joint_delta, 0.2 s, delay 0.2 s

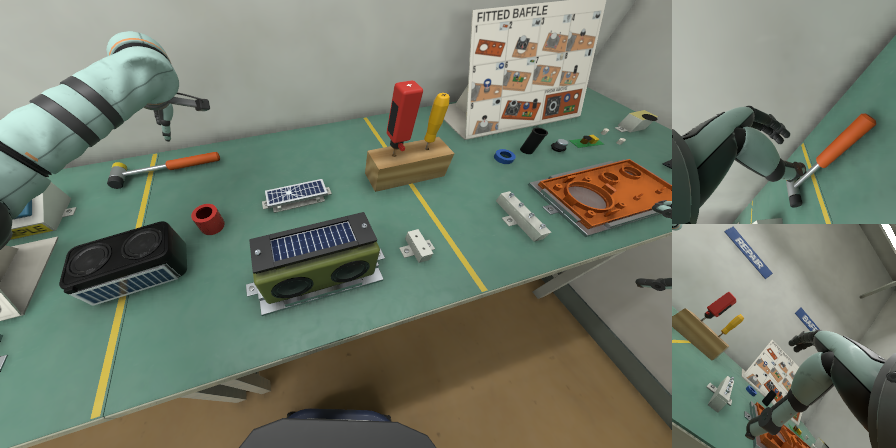R joints -43 67 39 121 24 23 39, 427 -449 121, 78 26 -57, 55 18 82, 81, tips 13 -21 97, 18 100 98, 3 100 99. L joints 86 60 -54 70 68 -102 80, 716 397 125, -1 35 -94, -88 -44 -16, 40, tips 13 -13 105, 18 -66 105, 4 -66 105. Torso joints 137. Base. Head 2 37. Camera 221 1 434, 60 2 -80, 3 -100 -1

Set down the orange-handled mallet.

R502501499499501498500500t499499500i500500500m500500500 L443607533708478477641500t500500500i500500500 B500500500
